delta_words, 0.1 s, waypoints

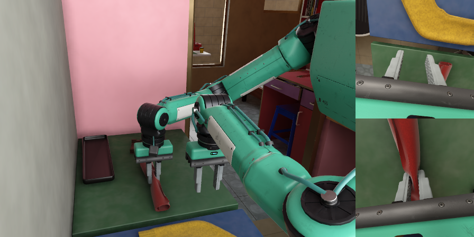R -64 502 758, 0 100 -1, -96 0 -27, 14. L 86 425 616, -1 100 1, -96 -1 -27, 41. Base. Camera 1287, 1 37 93, 100 -2 0

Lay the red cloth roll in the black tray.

R down 1 cw 1 close 5 L right 0 tipnear 1 B500501500
